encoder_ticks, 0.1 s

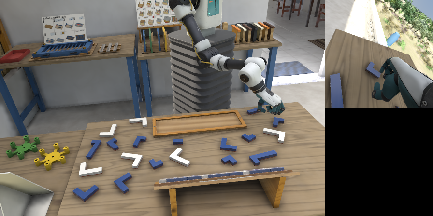R joints 30 -4 73 14 -71 -29, 591 -142 872, -1 1 -100, 87 49 0, 19, tips 17 23 106, 17 71 108, 6 44 74, -10 40 66, -22 39 60. Torso joints 423. Base. Camera 1148 -1052 1536, -73 45 -52, 56 82 -8
2389,2000,2883,2206,1244,1722,19,17,23,106,17,71,108,6,44,74,-10,40,66,-22,39,60,423,0,0,2048

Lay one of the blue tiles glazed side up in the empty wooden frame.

2440,1980,2772,2189,1306,1719,19,16,23,106,16,71,108,6,44,74,-10,40,66,-21,39,60,423,0,0,2048
